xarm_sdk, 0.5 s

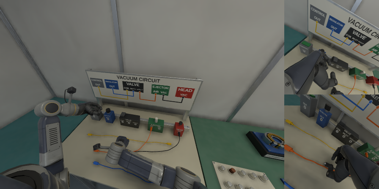R 390 228 38, -2 14 -99, 99 12 -1, 6, tips 18 32 106, 18 64 108, 6 44 74, -10 40 66, -21 39 60. L 471 339 274, 25 -78 -57, -83 -48 28, 15, tips 17 -26 106, 17 -68 108, 6 -43 74, -10 -40 66, -22 -39 60. Base. Camera 119 20 682, 80 17 -57, 21 -98 0
right.set_servo_cartesian([390.2, 228.4, 38.2, -179.6, -7.9, 96.8])
right.set_gripper_position(56)
right.move_thumb(17.7, 32.4, 106.3)
right.move_index(18.0, 63.9, 108.1)
right.move_middle(6.1, 43.6, 74.0)
right.move_ring(-9.7, 39.9, 66.0)
right.move_little(-21.5, 39.2, 59.5)
left.set_servo_cartesian([471.4, 338.7, 274.0, 154.0, -50.2, -39.6])
left.set_gripper_position(131)
left.move_thumb(16.7, -25.9, 106.1)
left.move_index(17.1, -68.0, 107.7)
left.move_middle(6.5, -43.2, 74.1)
left.move_ring(-9.8, -39.9, 66.0)
left.move_little(-21.5, -38.7, 60.0)
base.move(0.0, 0.0, 0.0)

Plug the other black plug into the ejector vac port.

right.set_servo_cartesian([388.4, 254.9, -2.9, -180.1, -7.9, 98.8])
right.set_gripper_position(5)
right.move_thumb(17.7, 35.5, 106.3)
right.move_index(19.0, 57.8, 108.1)
right.move_middle(6.0, 43.3, 73.9)
right.move_ring(-9.7, 39.9, 66.1)
right.move_little(-21.3, 39.2, 59.6)
left.set_servo_cartesian([471.5, 339.4, 274.2, 153.9, -50.3, -39.6])
left.move_thumb(15.9, -25.6, 106.3)
left.move_index(17.0, -68.0, 107.8)
left.move_middle(6.5, -43.6, 73.7)
left.move_ring(-9.9, -39.9, 65.7)
left.move_little(-21.3, -38.6, 60.1)
base.move(-0.1, 0.0, 0.0)
